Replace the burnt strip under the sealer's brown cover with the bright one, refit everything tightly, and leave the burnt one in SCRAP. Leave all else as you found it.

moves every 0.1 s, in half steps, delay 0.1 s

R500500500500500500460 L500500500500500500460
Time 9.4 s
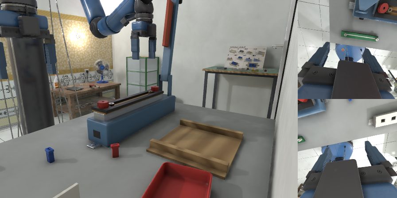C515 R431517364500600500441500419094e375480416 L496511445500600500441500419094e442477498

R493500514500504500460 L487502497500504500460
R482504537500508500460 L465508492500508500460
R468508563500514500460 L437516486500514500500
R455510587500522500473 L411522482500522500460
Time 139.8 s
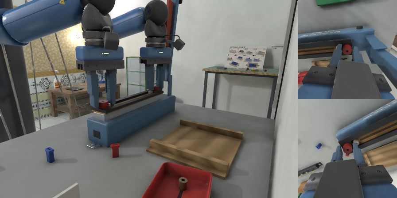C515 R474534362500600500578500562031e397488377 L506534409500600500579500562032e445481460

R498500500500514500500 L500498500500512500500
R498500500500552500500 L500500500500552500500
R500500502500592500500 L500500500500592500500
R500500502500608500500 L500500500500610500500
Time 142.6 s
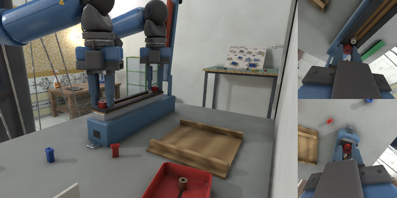C515 R474534362500600500400500510025e396488377 L506534410500600500401500511025e445481460

R500500500500408500500 L500500498500406500500
R500500500500392500500 L500500500500388500500
R500500500500390500500 L500500500500388500500
R498498500500388500500 L500500500500388500500
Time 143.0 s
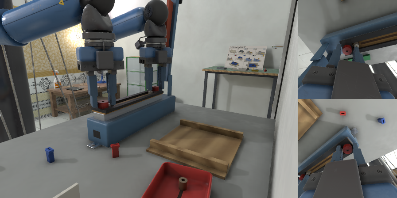C515 R474534362500600500418500443032e396488377 L506534409500600501417500444035e445481460

R498498500500388500500 L500498500500388500500
R500500500500388500500 L500498500500388500500
R500500500500388500500 L500500500500388498500
R500498500500388500500 L498500500500388500500
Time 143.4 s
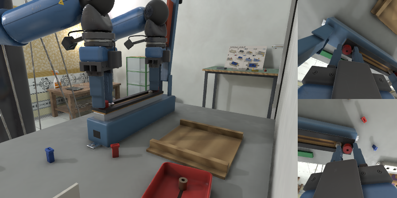C515 R474534362500600500490500401032e396488377 L506534409500600500489500401032e445481460

R500498500500388500500 L498500500500388500500
R500500500500388500500 L500498500500388500500
R500500500500388500500 L500498500500388500500
R500500500500388500500 L500498500500388500500
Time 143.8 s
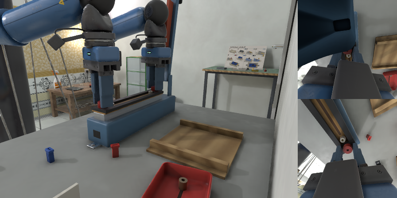C515 R474534362500600501569501428032e396488377 L506534409499600500569501427032e445481460

R500498500500388500500 L500500500500388500500
R500498500500388498500 L500500500500388500500
R500500500500388498500 L500500500500388500500
R500500500500386500500 L500500500500386498500
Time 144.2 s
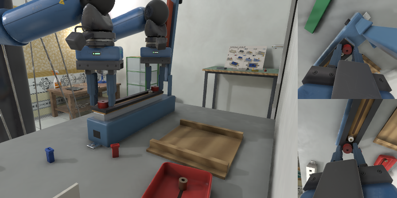C515 R474534362500600500600500506032e396488377 L506534409499600500600501505032e445481460

R500500500500396500500 L500498500500396500500
R500498500500436500500 L498498500500436500500
R498498500500478500500 L500500500
R500500500
